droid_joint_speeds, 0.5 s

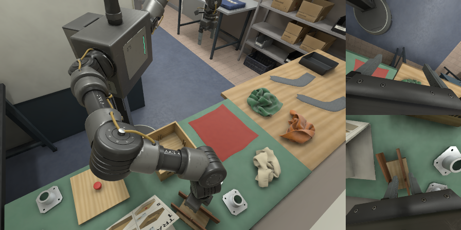R joints 105 46 -127 79 -66 15 140, 564 -458 931, 0 1 -100, 29 96 1, 28. L joints -23 134 33 126 -65 33 128, 400 380 1153, 0 0 -100, 46 89 0, 110. Torso joints 761. Base. Camera 510 -648 1639, -18 62 -77, 95 31 4

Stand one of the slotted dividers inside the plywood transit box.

[-0.09, -0.01, 0.02, -0.04, 0.05, -0.04, -0.01, 0.74, 0.00, 0.00, 0.00, 0.00, 0.00, 0.00, 0.00, 0.00, 0.000, 0.000, 0.000, 0.000]
